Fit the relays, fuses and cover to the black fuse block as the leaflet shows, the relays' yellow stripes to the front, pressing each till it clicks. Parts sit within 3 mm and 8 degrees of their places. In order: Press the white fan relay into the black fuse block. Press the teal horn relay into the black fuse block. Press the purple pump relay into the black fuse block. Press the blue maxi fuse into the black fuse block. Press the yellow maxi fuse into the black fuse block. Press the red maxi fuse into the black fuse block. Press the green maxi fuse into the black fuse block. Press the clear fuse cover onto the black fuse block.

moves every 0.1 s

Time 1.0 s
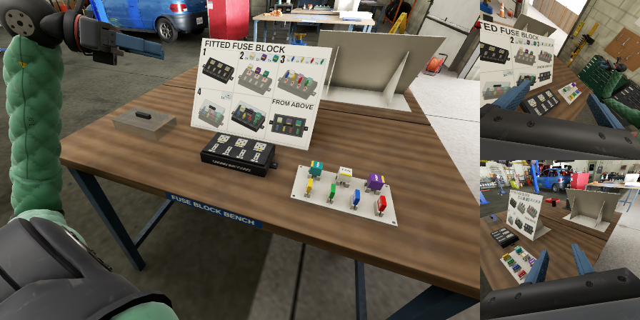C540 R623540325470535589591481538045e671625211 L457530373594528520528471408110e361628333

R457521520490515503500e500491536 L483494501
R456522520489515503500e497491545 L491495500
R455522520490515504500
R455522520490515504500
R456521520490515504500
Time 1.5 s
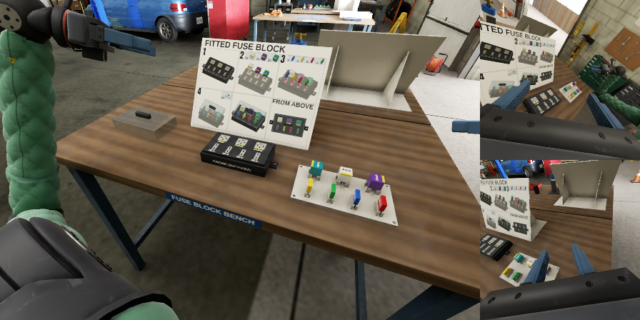C540 R602551336490548587598491516045e669620234 L453529373594528520528471408110e361628333

R457521519490515504500
R456523518489515504500e491474552
R457525517489515503500e503456541
R460527516490515503500e505448536 L500498498
R462533515490514504500e499453535
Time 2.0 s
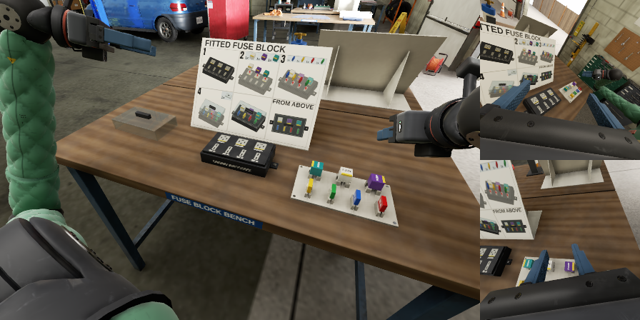C540 R580565345509563577599498490045e666604259 L454530373594528520528471408110e361628332

R464538514489514504500e496455535
R471540511490513504500e495461528
R481538506491512504500e497469519
R490531502494509503500e499479510
R495522499496505502500e499488505
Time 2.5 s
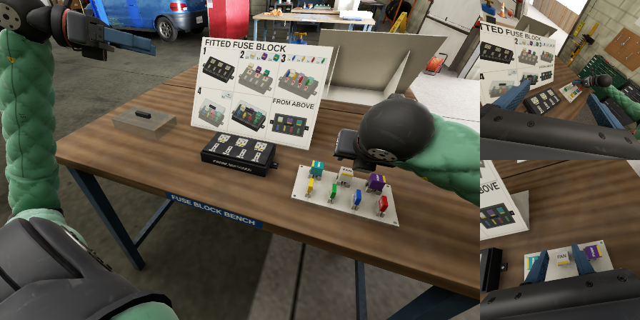C540 R567585350522575562594500467045e664585272 L454529373594528520528471408110e361628332

R499510499e501495500
Re499500500
hold
R500499498500500500500
R500499498
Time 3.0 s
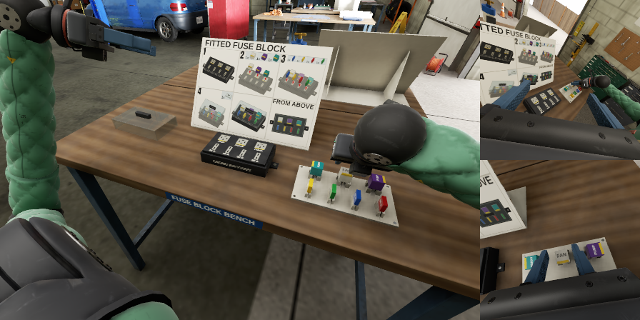C540 R566588350522576561594500466045e665584271 L454530373594528520528471408110e362628332

hold
L501498498
R500497498 L501497497
hold
L500497497
R501498498
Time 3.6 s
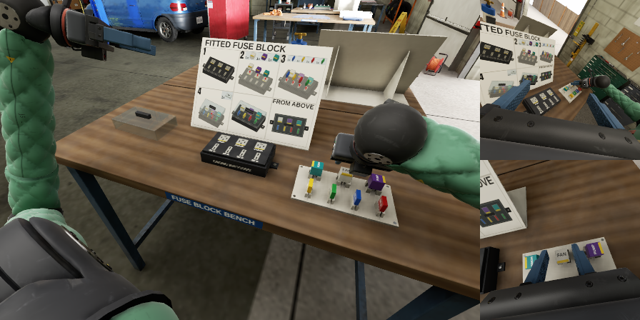C540 R566587350522576561594500466045e665584272 L454529372594528520528471408110e361628333

hold
hold
R500502500e501497500
R500506500e503493498
R500512500e505489496
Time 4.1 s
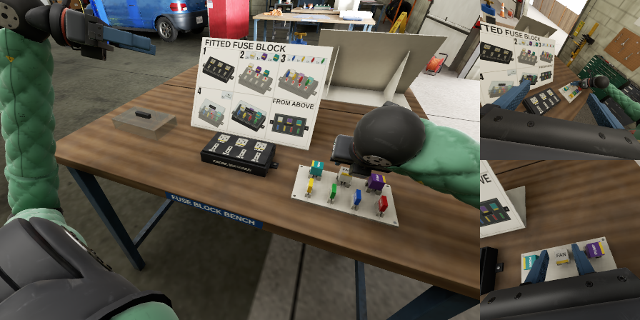C540 R567589350522576561594500466045e665582271 L454529372594528520528471408110e361628333

R500515499e505494495
R501516499e502502496
R501514499e500509497
R500509499 L501498499
R500505498
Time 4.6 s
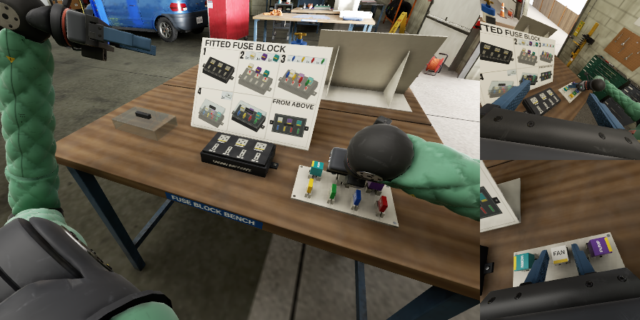C540 R567596351522576561594500466045e667582269 L454529372594528520528471408110e361628333

R500502498
hold
R500499499
R500499499500501500460
R500499499500501500460
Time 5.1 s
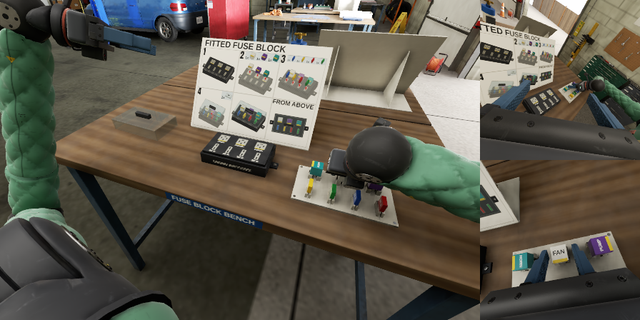C540 R567597351523576561594500465036e667583269 L454529372594528520528471408110e361628333

R500498499500500500460
R501498499500500500473
hold
hold
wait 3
R500488498
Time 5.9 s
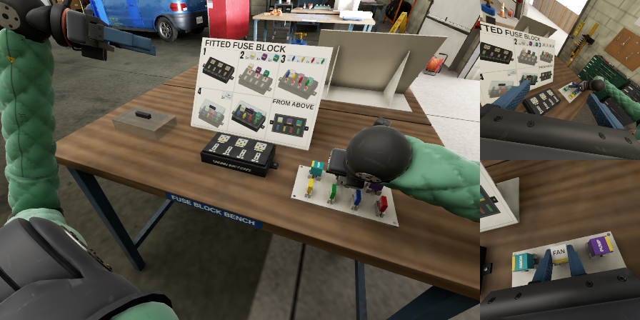C540 R567597351523576560594500465027e667583269 L454529372594528520528471408110e361628333

R499477499e502476505
R496469500e503459508
R492467503e498463513
R481470508e487464524
R469474514e480460533
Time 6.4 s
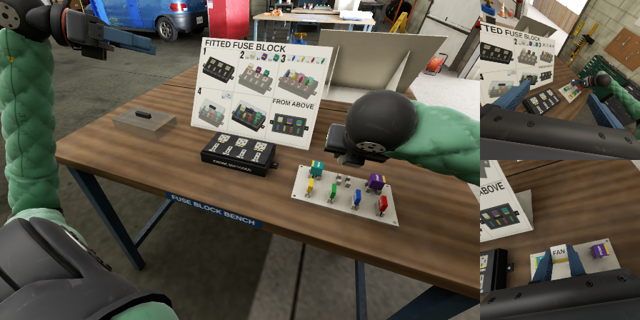C540 R561582353523576560594500465027e665566275 L454529372594528520528471408110e361628333

R458481519e470465542
R452490522e465465543
R450495524e461471543
R451497523e459484541
R450499522
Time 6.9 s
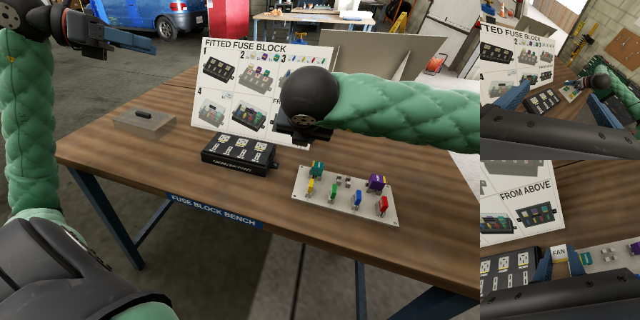C540 R536579365523577560594499465027e647549296 L454529372594528520528471408110e362628332

R449498523
R449498523e453486535
R449498524e454473530
R450497523501499500500e452480528
R450498523e452494527
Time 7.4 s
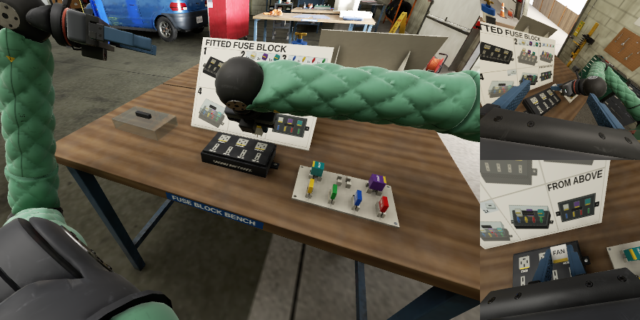C540 R510579377523576560594499465027e622541313 L454529372594528520528471408110e362627332

R451500523e450501526
R452502522e452502523
R458508519
R468513514
R482515507
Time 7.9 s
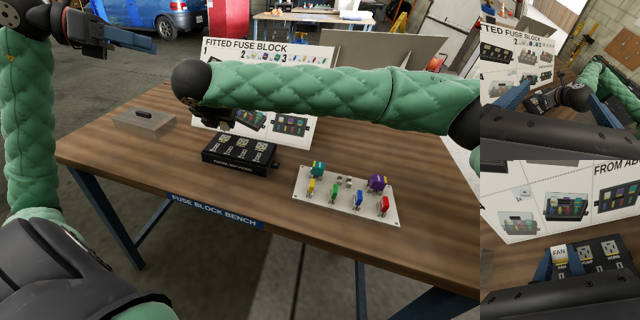C540 R489583387523576560594499466027e600541323 L455529372594528520528471408110e362627332

R494513502
R500507499
hold
hold
hold
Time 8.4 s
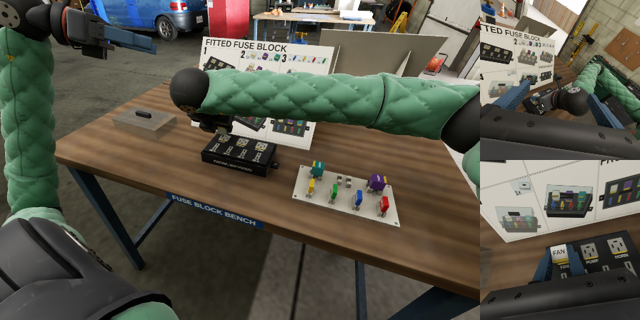C540 R488586388522576561594500466027e598544324 L455529372594528520528471408110e362627333

R501501499
R502504499
R502506499
R501507499
R500508499
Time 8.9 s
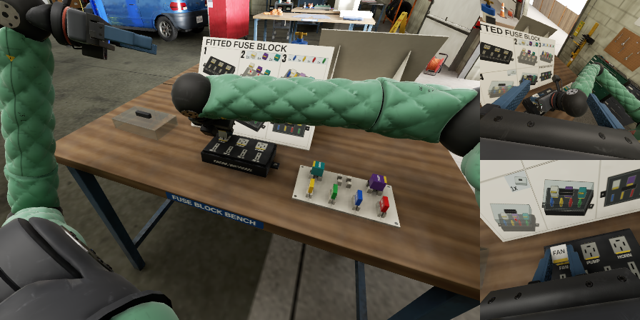C540 R488589388522576561594500466027e598545324 L455529372594528520528471408110e362627333

R500509499
R500510499
R500511499 L500499499
R500510499
R501506499
R501502499
